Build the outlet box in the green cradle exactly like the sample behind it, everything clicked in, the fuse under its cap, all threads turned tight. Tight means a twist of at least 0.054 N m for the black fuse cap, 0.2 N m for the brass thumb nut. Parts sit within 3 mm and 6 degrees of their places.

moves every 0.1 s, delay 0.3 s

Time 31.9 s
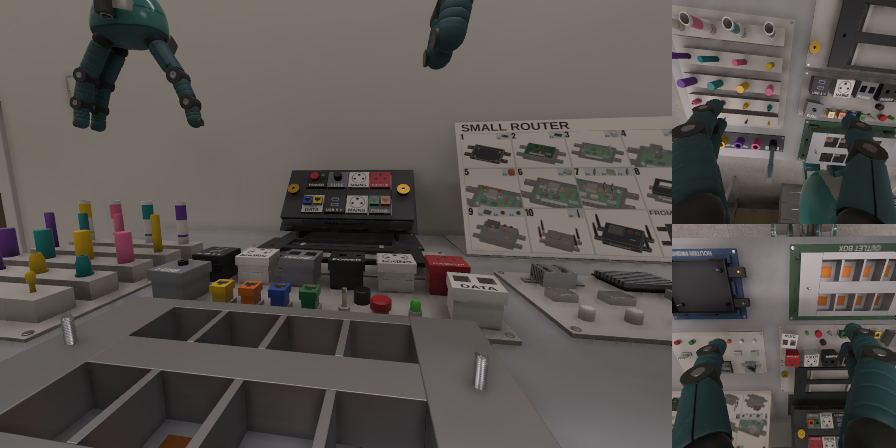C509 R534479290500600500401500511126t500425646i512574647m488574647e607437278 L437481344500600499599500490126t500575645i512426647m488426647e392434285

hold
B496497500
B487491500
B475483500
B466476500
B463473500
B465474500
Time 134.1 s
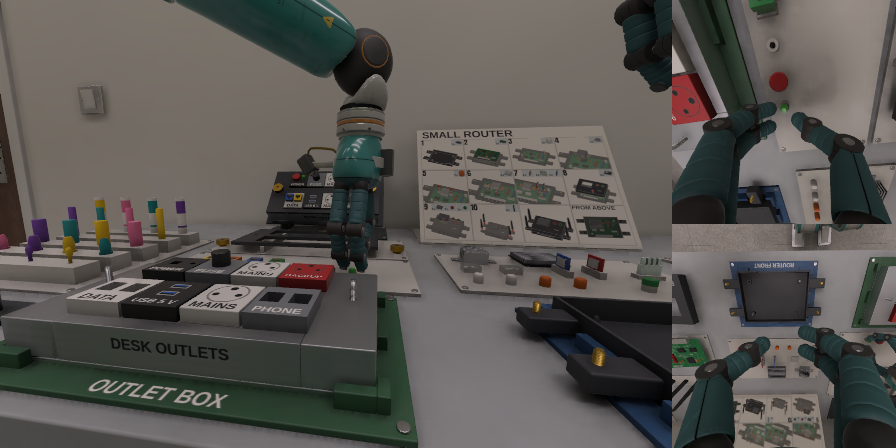C509 R567479301500600500401500511030t500476646i512523647m488523647e625444260 L507527336498600494536506593016t500517646i512484646m488484647e444444310

hold
hold
Lt500495500i500503501m500505500
Lt500494500i500504501
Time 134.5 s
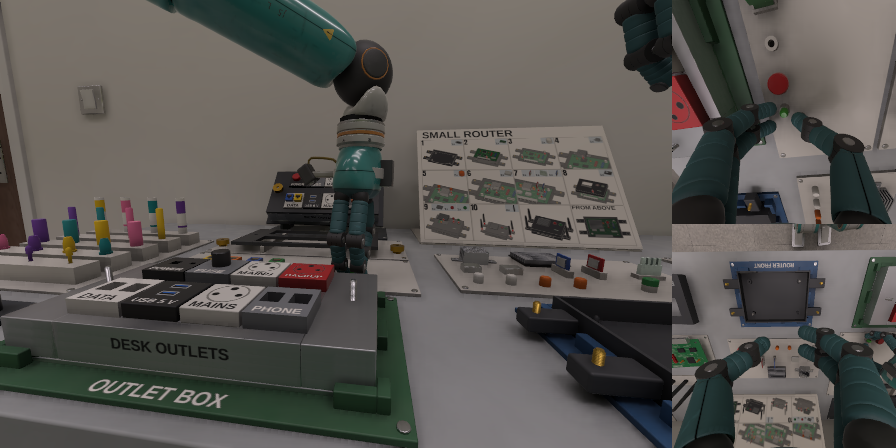C509 R567479301500600500401500511030t500476646i512523647m488523647e625444260 L507529336498600494536506593016t500517646i512484646m488484647e444445310

Lt500494500i500505500m500506500
Lt500494500i500506500m500506500
Lt500494500i500506500m500506500
Lt500499500i500501500m500506500
Lt500496498i500503498m500502499
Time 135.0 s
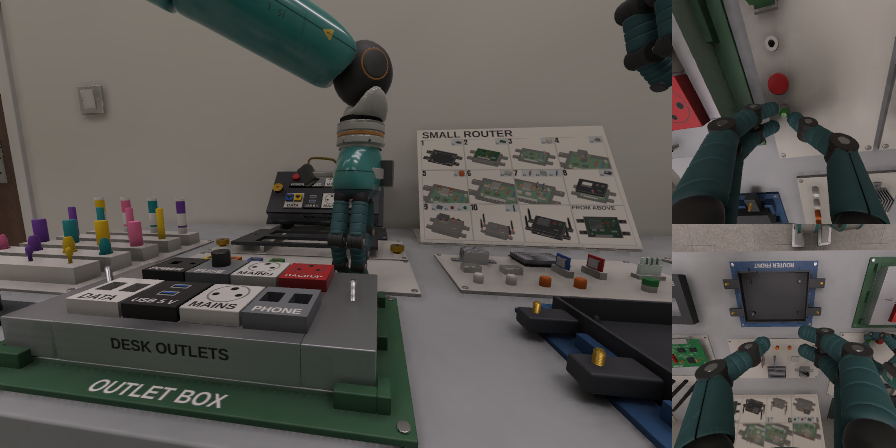C509 R567479301500600500401500511030t500476646i512523647m488523647e625444260 L507529336498600494536506593006t500511646i512488647m488489647e444445310

Lt500493496i500506497m500503498
L500498500
L499487500t500493497i500508497m500503498
L497474499m500502499
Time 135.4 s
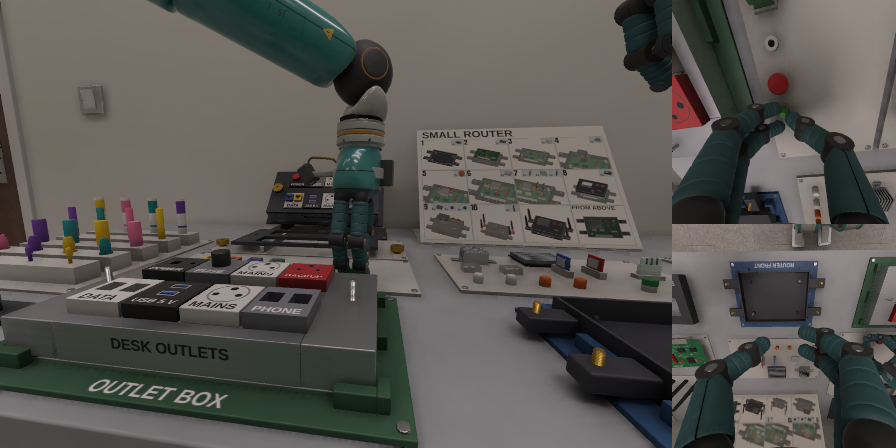C509 R567479301500600500401500511030t500476646i512523647m488523647e625444260 L507528336498600494536506593000t500509646i512488647m488495647e444445310

L487466494i500509497
L474464489
L462476485500501500500
L454489482e454485485
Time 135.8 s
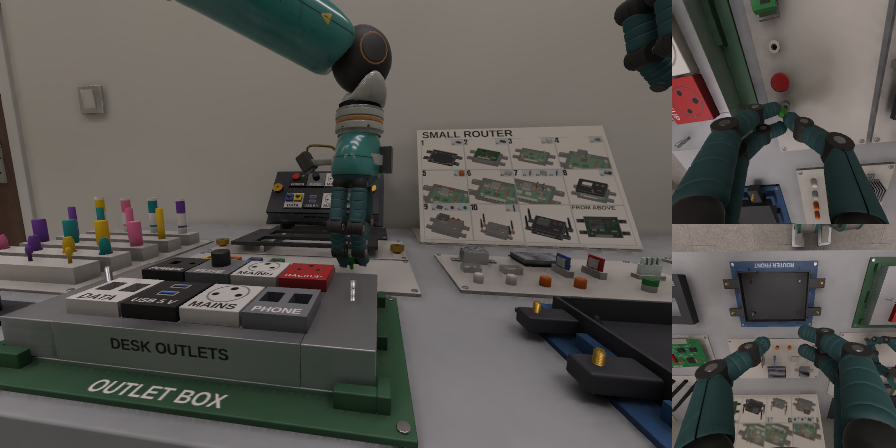C509 R567479301500600500401500511030t500476646i512523647m488523647e625444260 L506521336498600494537506593000t500508645i512488647m488497645e440440308

L450498481499501500500
L450499480499502500500
L451500480
L454501482500501501500
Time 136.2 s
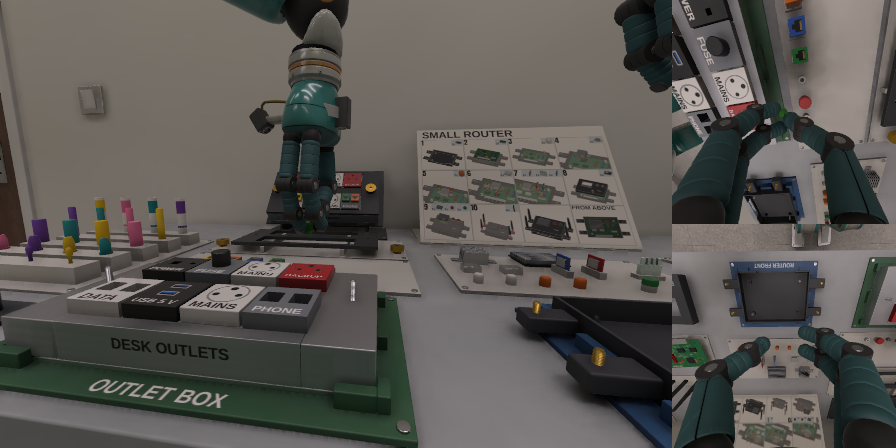C509 R567479301500600500401500511030t500476646i512523647m488523647e626444260 L488512329498600495537505593000t500508645i512488647m488497645e420433302

L467507487
L481512492e486502492
L492510497
L498504500
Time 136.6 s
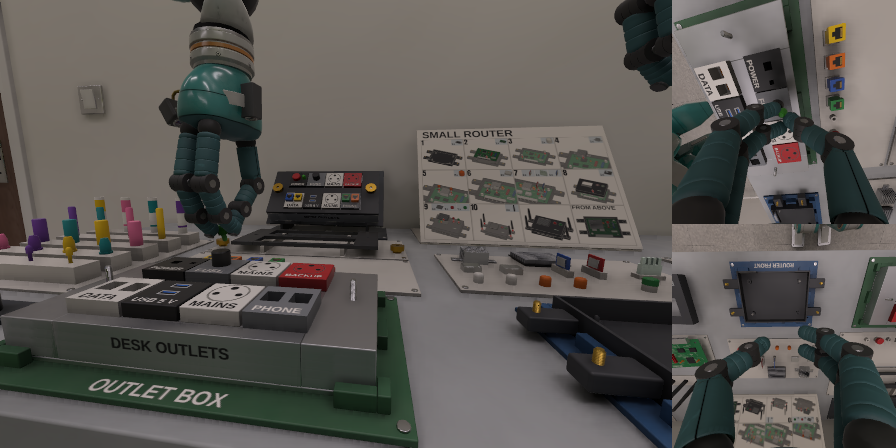C509 R567479301500600500401500511030t500476646i512523647m488523647e626444260 L468512320498600495539505592000t500508645i512488647m488497645e402434293

hold
hold
hold
hold
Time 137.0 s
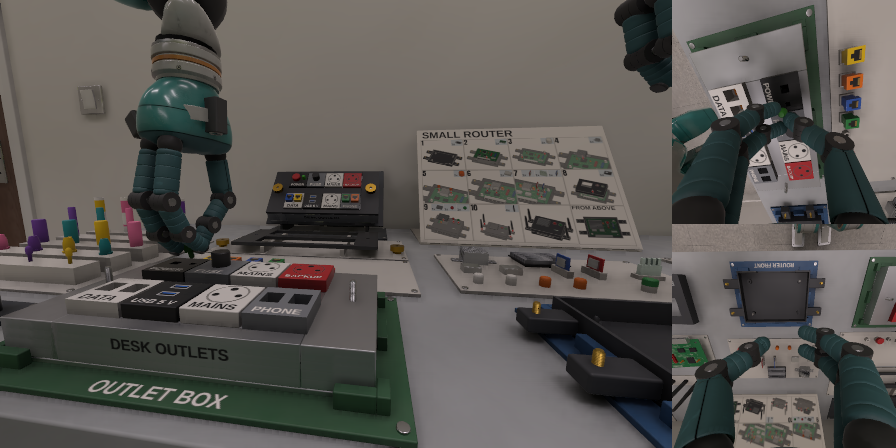C509 R567479301500600500401500511030t500476646i512523647m488523647e625444260 L464516319497600494539506592000t500508645i512488647m488497645e401435292

hold
L497503505489500493500
L495505509480500486500
L495507507486500490500
L498507503t500496499i500507497
Lt500499500i500503499m500501500
